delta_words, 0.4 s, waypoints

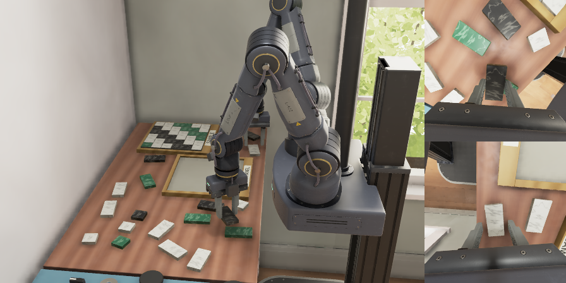R 148 822 1647, 0 100 0, -100 0 -3, 52. L 29 797 1145, 0 100 -1, 92 0 39, 39. Base. Camera 864, -1 44 90, 100 2 0

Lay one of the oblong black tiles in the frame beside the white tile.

R right 0 tipaway 0 L left 11 away 64 cw 38 close 8 B500500500
